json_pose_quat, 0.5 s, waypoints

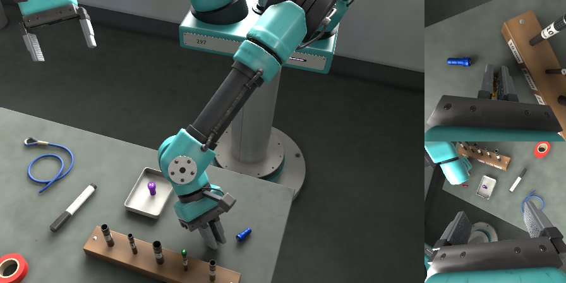R 635 -282 319, 48 42 -77, 51 -85 -14, 94. L 788 70 22, 42 52 -74, 78 -62 1, 11. Camera 1173 179 788, -63 -19 -75, -29 96 0
{"right": {"position": [0.635, -0.282, 0.319], "rotation": [0.153, -0.914, -0.228, -0.299], "gripper": 0.094}, "left": {"position": [0.788, 0.070, 0.022], "rotation": [0.153, -0.841, -0.406, -0.324], "gripper": 0.011}}

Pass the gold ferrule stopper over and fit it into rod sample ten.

{"right": {"position": [0.638, -0.273, 0.314], "rotation": [0.162, -0.902, -0.247, -0.315], "gripper": 0.054}, "left": {"position": [0.788, 0.070, 0.033], "rotation": [0.153, -0.841, -0.405, -0.325], "gripper": 0.000}}
